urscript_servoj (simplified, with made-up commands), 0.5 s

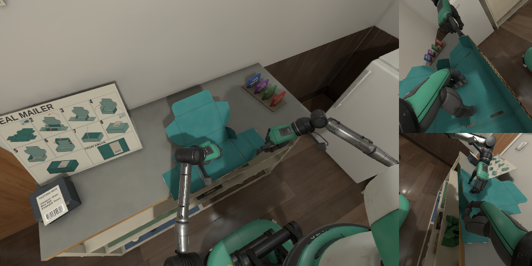R joints 15 54 -14 117 83 -67 -42, 424 -185 841, 5 11 -99, 35 93 12, 0, tips 33 78 94, 29 108 122, 5 41 64, -10 38 59, -22 37 54. L joints 36 22 -29 97 59 -82 -53, 502 66 818, 14 1 -99, -10 100 0, 62, tips 15 -9 125, 21 -86 125, 4 -85 125, -13 -86 122, -28 -88 109. Torso joints 232. Base. Camera 222 260 1578, 47 -25 -85, -46 -89 0
right: servoj([0.2578, 0.9348, -0.2513, 2.0395, 1.4493, -1.1640, -0.7362])
right: rq_move(255)
right: set_thumb([0.033, 0.078, 0.094])
right: set_index([0.029, 0.108, 0.122])
right: set_middle([0.005, 0.041, 0.064])
right: set_ring([-0.010, 0.038, 0.059])
right: set_little([-0.022, 0.037, 0.054])
left: servoj([0.6344, 0.3923, -0.4992, 1.6906, 1.0319, -1.4292, -0.9250])
left: rq_move(91)
left: set_thumb([0.015, -0.009, 0.125])
left: set_index([0.021, -0.086, 0.125])
left: set_middle([0.004, -0.085, 0.125])
left: set_ring([-0.013, -0.086, 0.122])
left: set_little([-0.028, -0.088, 0.109])
set_torso([0.232])
set_base([0.000, 0.000, 0.0000])

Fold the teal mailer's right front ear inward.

right: servoj([0.6411, 0.7624, -0.5156, 1.9191, 1.3293, -1.4145, -0.6616])
right: set_thumb([0.032, 0.078, 0.094])
right: set_index([0.028, 0.111, 0.121])
right: set_ring([-0.011, 0.038, 0.059])
right: set_little([-0.022, 0.038, 0.055])
left: servoj([0.6305, 0.3926, -0.5111, 1.6791, 1.0173, -1.4257, -0.9301])
left: rq_move(92)
left: set_thumb([0.017, -0.009, 0.124])
left: set_index([0.021, -0.085, 0.126])
left: set_ring([-0.013, -0.086, 0.121])
left: set_little([-0.027, -0.088, 0.109])
set_base([0.000, 0.000, 0.0002])
